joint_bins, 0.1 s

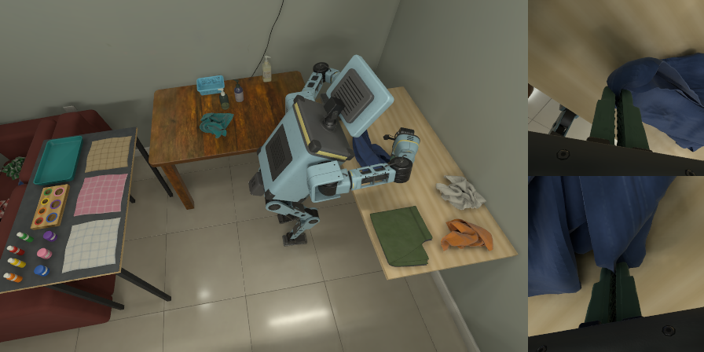R joints 126 6 -108 70 -79 76 -84, 576 -11 849, 1 0 -100, 57 82 0, 3. L joints 122 62 -82 130 94 -89 -80, 413 237 941, 10 -10 -99, 52 -84 14, 5. Torso joints 367. Base. Camera -301 -886 2207, 6 55 -83, 99 -16 -4

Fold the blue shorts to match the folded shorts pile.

130 129 129 130 129 130 132 0 128 128 128 128 128 128 128 0 128 128 128 128
